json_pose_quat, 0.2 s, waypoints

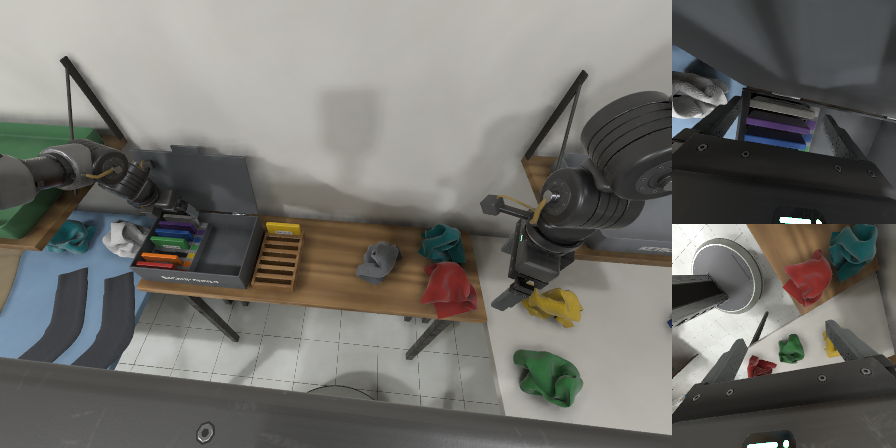R 380 -270 302, 0 0 -100, 94 -34 0, 110. L 597 530 100, 29 0 -96, 0 -100 0, 110. Base. Head 6 54. Camera 123 8 778, 58 6 -81, 10 -99 0
{"right": {"position": [0.380, -0.270, 0.302], "rotation": [0.000, -0.820, -0.572, -0.002], "gripper": 0.110}, "left": {"position": [0.597, 0.530, 0.100], "rotation": [0.001, 0.989, 0.000, 0.148], "gripper": 0.110}, "base": [0.000, 0.000, 0.000], "head": [0.100, 0.951]}

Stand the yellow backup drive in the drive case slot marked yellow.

{"right": {"position": [0.380, -0.269, 0.302], "rotation": [0.002, -0.819, -0.574, 0.001]}, "left": {"position": [0.590, 0.526, 0.107], "rotation": [-0.001, 0.989, -0.001, 0.145]}, "base": [0.000, 0.000, 0.001], "head": [0.102, 0.948]}
